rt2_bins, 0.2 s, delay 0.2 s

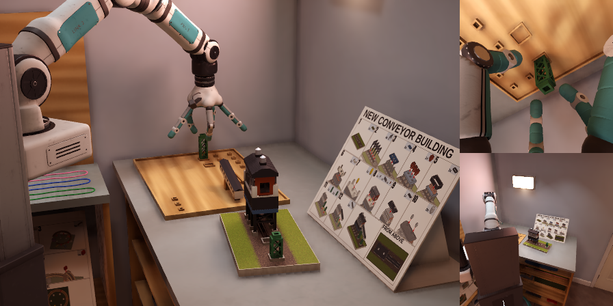R 731 -31 102, 5 6 -100, 66 75 8, 64, tips 0 -40 146, 113 -37 129, 23 32 147, -24 33 146, -112 -37 130. Base. Camera -912 -1141 661, 81 50 -30, 52 -85 -2

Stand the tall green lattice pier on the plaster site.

0 127 128 121 128 128 128 151 128 128 128 128 128 128 128 128 128 128 128 128 128 128 128 128 128 128
